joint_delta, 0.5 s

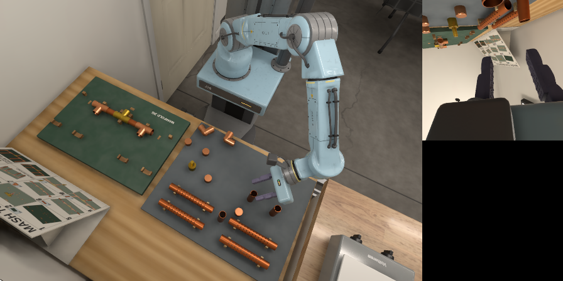R joints -52 47 -8 87 -76 83 -75, 552 296 137, 47 -67 -58, 81 58 0, 40. Torso joints 537. Base. Camera 873 254 883, -45 -17 -88, -46 89 7

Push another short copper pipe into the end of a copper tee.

R416559476529334376610500
